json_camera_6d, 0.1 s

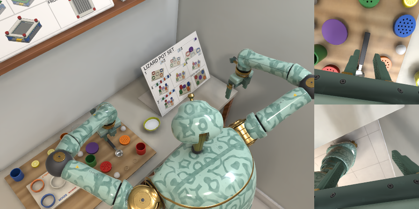R 389 -66 1380, 0 65 76, 81 -44 38, 110. L -229 151 1345, -8 56 82, 77 -49 41, 32. Base. Camera 1199, 0 -64 -77
{"right": {"position": [0.389, -0.066, 1.380], "rotation": [-0.581, -0.620, 0.528, 0.814, -0.440, 0.379], "gripper": 0.110}, "left": {"position": [-0.229, 0.151, 1.345], "rotation": [-0.635, -0.667, 0.389, 0.768, -0.490, 0.413], "gripper": 0.032}, "base": [0.000, 0.000, 0.000]}

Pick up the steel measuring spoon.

{"right": {"position": [0.390, -0.066, 1.380], "rotation": [-0.581, -0.620, 0.528, 0.814, -0.440, 0.379], "gripper": 0.110}, "left": {"position": [-0.238, 0.153, 1.349], "rotation": [-0.635, -0.671, 0.383, 0.767, -0.490, 0.414], "gripper": 0.032}, "base": [0.000, 0.000, 0.000]}
